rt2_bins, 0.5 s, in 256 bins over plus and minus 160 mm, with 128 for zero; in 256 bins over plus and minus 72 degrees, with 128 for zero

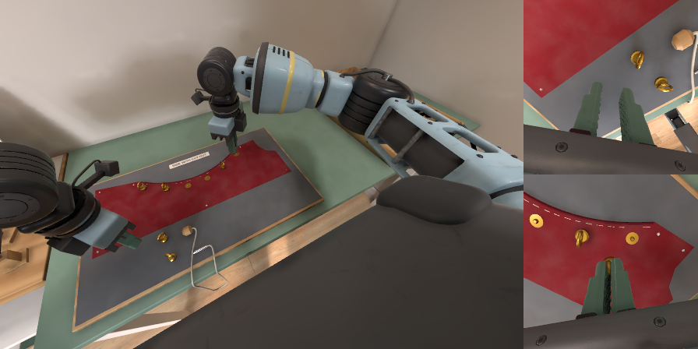R 577 -132 79, -1 0 -100, 73 -68 -1, 4. L 429 159 80, 1 -1 -100, -74 -67 0, 21. Base. Camera 208 -34 447, 53 -28 -80, -46 -89 0

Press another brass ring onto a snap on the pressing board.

0 148 117 128 128 128 108 255 128 128 128 128 128 128 207 128 128 128
